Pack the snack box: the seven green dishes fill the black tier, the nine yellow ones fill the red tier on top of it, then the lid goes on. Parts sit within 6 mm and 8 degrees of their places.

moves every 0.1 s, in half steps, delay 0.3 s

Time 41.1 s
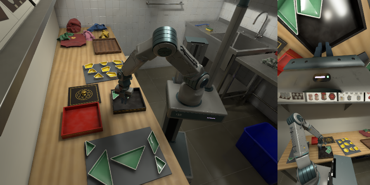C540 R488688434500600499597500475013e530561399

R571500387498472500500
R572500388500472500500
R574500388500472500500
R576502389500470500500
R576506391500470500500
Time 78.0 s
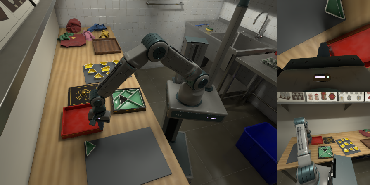C540 R454689380500600501400500497000e517574403

R472508438500474500500
R484504463500486502500
hold
R499500498
R500502500500500500500
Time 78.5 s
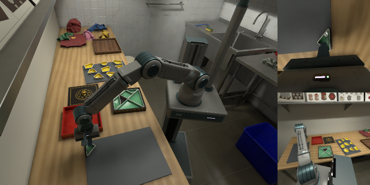C540 R445692360500600500405500469000e512588396

hold
hold
hold
R500512500
R500526500500498500500
R500536500
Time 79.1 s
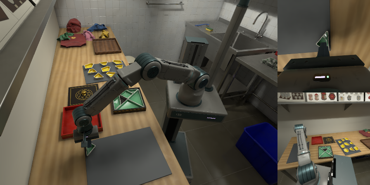C540 R445692359500600500405500469000e512588395

R498530500
R500522500
R500512500500500500515
hold
hold
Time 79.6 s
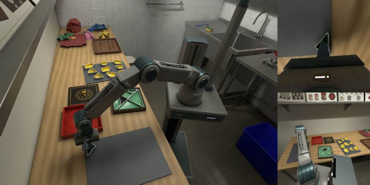C540 R445698359500600500405500468000e510593395

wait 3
R502476500500500500506
R501450502
R503434511
R510442527500502500500
R521456557
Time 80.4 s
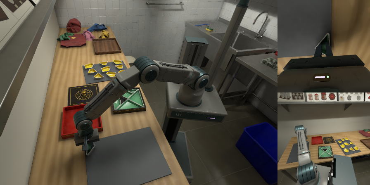C540 R445695359500600500405500468013e511590395

R534470589500504500500
R543484611
R545494620500504500500e524436555
R546500622500504498500e522446555
R546500622500506498500
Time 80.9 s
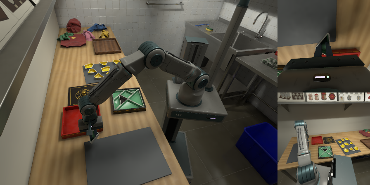C540 R451685376499600500405499470013e516574405

R546498622
R546498622500504500500
R546500622500506500500
R547500620
R546502622500504498500
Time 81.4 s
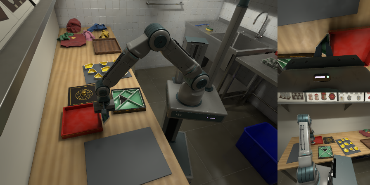C540 R462685406500600500404500473013e521562420

R546502622500504498500
R546506622500506498500
R545508620
R543510609502504500500
R537510595502504500500
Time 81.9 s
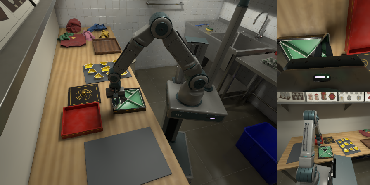C540 R474685437500600499402500478013e526556436

R526508564
R512506536
R505502512
R501502502
R500500500
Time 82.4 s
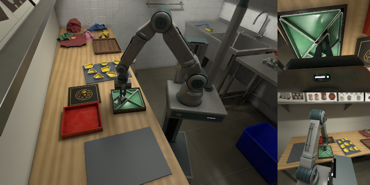C540 R481688457500600500402500480013e528555448

hold
hold
R500512498
R501526496501502502500
R501538496
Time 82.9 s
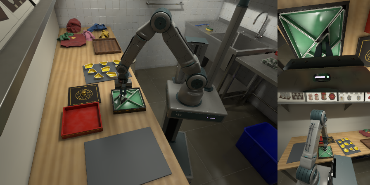C540 R481688457500600500402500480013e528555448

R500538498
R500536500
R500530502
R500522500
R500514500
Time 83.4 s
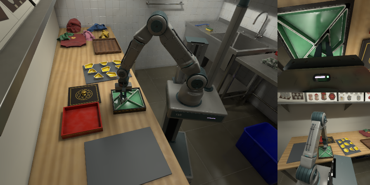C540 R481696457499600501402499481013e523559448

R500508500
R500504500
hold
hold
hold
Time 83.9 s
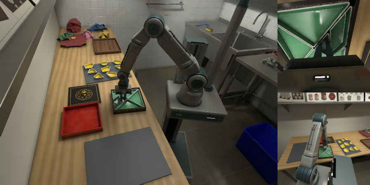C540 R481699457499600501402499481013e520562449

R500502500500500498494
R500502500500500498494
hold
R500500500500500500495
hold
hold
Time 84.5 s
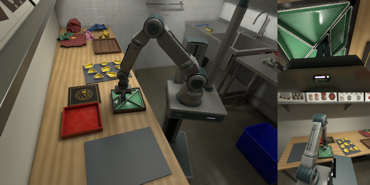C540 R481700457500600501402500481003e520562449

R500474500
R500446498
R494424492
R482422479500498500500
R458436453500496500500
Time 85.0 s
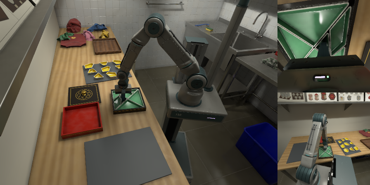C540 R481695457500600500402500481000e523559448

R437456427500494500512
R421480409500494500500
R414494403500494500512
R413502401500494500500e456540444
R415504401498492500511e456546444
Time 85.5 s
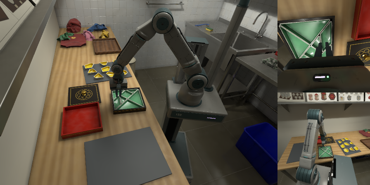C540 R472681446499600500402500478012e528554443

R423504409498494500500e458546453
R434504422500494500500
R455502448
R474502471
R490502489
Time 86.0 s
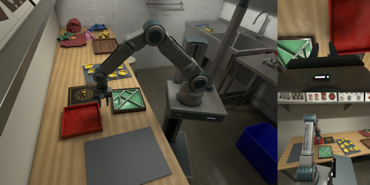C540 R450682421500600500404500472034e516565428

hold
hold
hold
hold
hold
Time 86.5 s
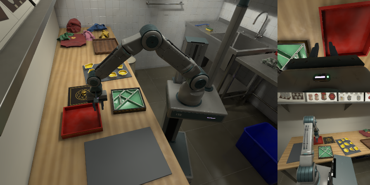C540 R447682417500600500404500472034e515568426

R500520502
R501540502
R501554502
R500554500
R500552500
R500548500
R500536500
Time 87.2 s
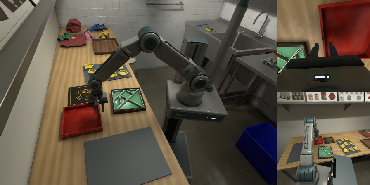C540 R447690417500600500404500472034e511573425

R500524500
R500512500
R500506500
hold
R502500500500498500466
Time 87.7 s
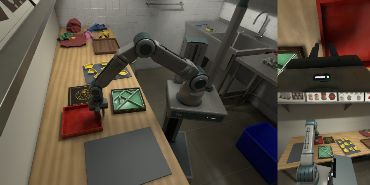C540 R447700417500600500404500472034e508578425

hold
hold
hold
hold
hold
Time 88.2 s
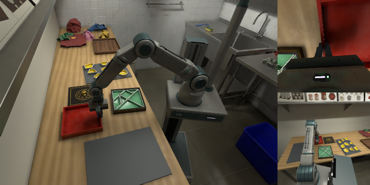C540 R447700417500600500404500471008e508578425

R500474500
R500446500500502500500
R504420501500508502500
R515412506499516504500
R536424511499536504500
R555446518499556504500
R573474522500572502500
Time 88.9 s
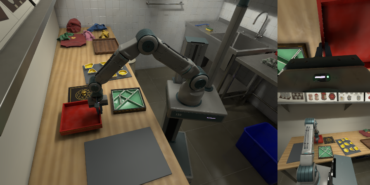C540 R449688418501600501403502476008e513570425

R577490523500576502500
R579498523500576502500
R579498523500576502500
R579498523500578502500
R578500525500578502500
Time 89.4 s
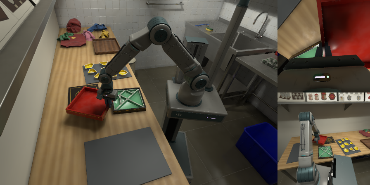C540 R466681423501600500406501535008e525557423

R578506525501576502500
R578510525501574502500
R571512521502568500500
R559512519502558500500
R540508514502540500500
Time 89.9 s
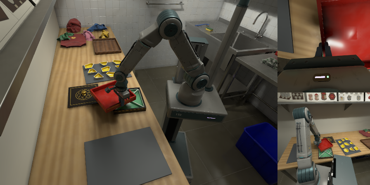C540 R485682429500600499450501587008e534551421

R523504508502522500500
R509500504
R503500503504502501500
hold
R500498500506500501500
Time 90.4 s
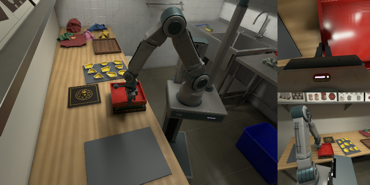C540 R495684432500600498480502598008e536549421

hold
hold
hold
R501514502504498499500
R502530500
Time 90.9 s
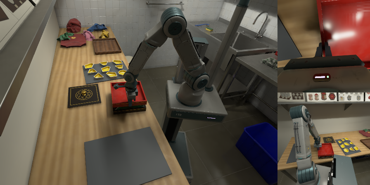C540 R495685432500600500480500598008e536549420

R502534500
R502524500
R501514502
R502512500
hold
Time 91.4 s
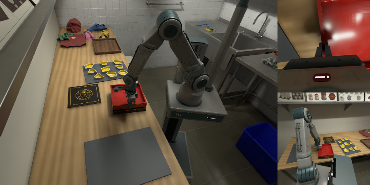C540 R495690432501600500480500598008e531552420

hold
hold
R500502502500500500518
hold
hold
hold
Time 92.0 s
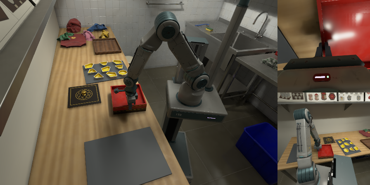C540 R495692432500600500480500598011e530553421

hold
hold
R500468500
R502436499
R507414489500494500500
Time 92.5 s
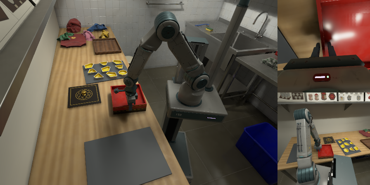C540 R495692432501600500480500598026e530554421

R516418475500484500500
R532426446500464500500
R551438418500448500512
R558454405500440500500
R552470414500444500500
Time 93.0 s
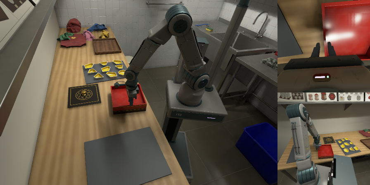C540 R496678430500600500475500597026e543545419

R535486441500460500500
R521496466500478500500
R510500486499492498500
hold
R498500500500500500500
